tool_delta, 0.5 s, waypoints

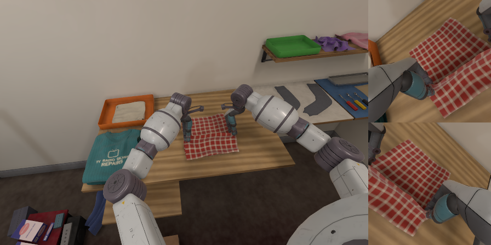R 224 814 720, 12 87 -48, -18 49 85, 0, tips 19 52 153, 30 64 155, 4 60 154. L -30 814 691, 3 87 -49, 4 -49 -87, 0, tips 23 -50 154, 31 -67 156, 7 -58 154. Base. Camera 1660, -5 71 71, 100 6 0

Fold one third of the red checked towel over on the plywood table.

R500507499509500502500t508537482i498471486m503489494 L498494500490500499500t504460481i497529487m500510494 B500500500
